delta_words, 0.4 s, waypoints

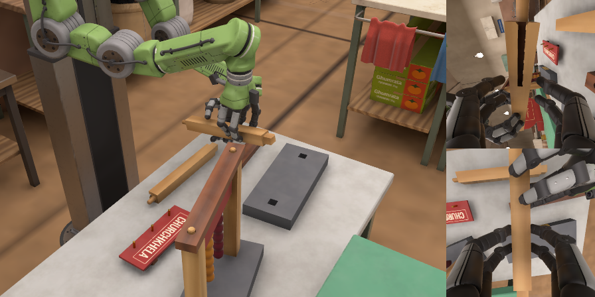R 35 688 1027, 0 100 6, 63 -4 78, 23, tips 18 -18 146, 18 21 146, -18 21 146, -18 -18 146. L -19 713 1083, -37 -3 -93, 19 98 -11, 51, tips 18 33 147, 18 -34 147, -18 -34 147, -18 34 147. Base. Camera 873, 0 59 81, 100 1 0

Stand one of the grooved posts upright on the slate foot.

R up 1 tipaway 0 close 15t500528486i500455472m500456473r500542474 L left 1 away 1 tipaway 0 close 11t500495500i500505500m500505500r500495500
